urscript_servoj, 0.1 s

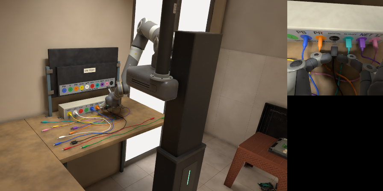R joints 29 77 20 113 15 -55 73, 623 -46 42, 67 -1 -74, 0 -100 2, 11, tips 0 -21 160, 30 126 156, 0 14 161, -30 125 156. Torso joints 981. Base. Camera -623 775 675, 69 -65 -33, -66 -74 8
servoj([0.5012, 1.3420, 0.3525, 1.9739, 0.2622, -0.9645, 1.2810])
rq_move(236)
set_thumb([0.000, -0.021, 0.160])
set_index([0.030, 0.126, 0.156])
set_middle([0.000, 0.014, 0.161])
set_ring([-0.030, 0.125, 0.156])
set_torso([0.981])
set_base([0.000, 0.000, 0.0000])

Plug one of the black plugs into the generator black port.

servoj([0.4965, 1.3388, 0.3523, 1.9583, 0.2564, -0.9424, 1.2750])
rq_move(255)
set_thumb([0.000, -0.004, 0.148])
set_index([0.030, 0.125, 0.156])
set_middle([0.000, -0.011, 0.145])
set_ring([-0.030, 0.126, 0.156])
set_base([0.000, 0.000, -0.0002])
